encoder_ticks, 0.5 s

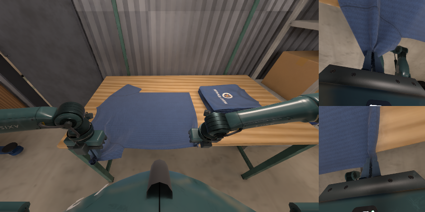R joints 98 47 -125 129 -121 64 -89, 372 -178 856, 25 0 -97, 1 -100 0, 4. L joints 98 67 -115 134 -94 78 -113, 295 249 896, -10 0 -99, 2 -100 0, 6. Torso joints 396. Base. Head 0 43. Camera 112 0 1330, 73 0 -68, 0 -100 0
3164,2579,630,3519,674,2773,1034,4,3168,2814,737,3572,975,2932,761,6,396,0,0,2048,2049,2536

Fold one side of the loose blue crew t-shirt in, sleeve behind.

3181,2587,614,3562,692,2782,1054,6,3192,2812,720,3574,1046,2957,748,7,396,0,0,2048,2048,2536
